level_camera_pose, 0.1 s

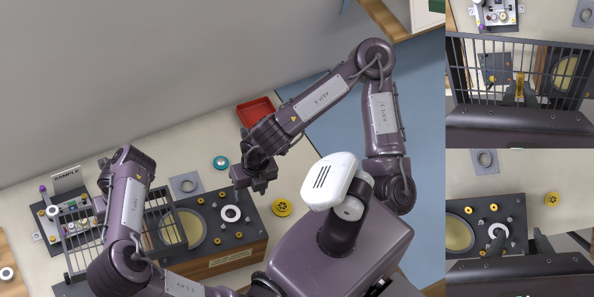R 174 1599 991, 1 100 0, 94 -1 34, 53. L -141 1557 863, 0 100 0, 94 0 34, 14. Base. Camera 1802, 5 82 58, 100 -7 0
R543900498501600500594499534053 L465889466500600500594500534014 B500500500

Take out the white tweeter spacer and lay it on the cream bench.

R535900492500600500594500534053 L465889466500600500594500534000
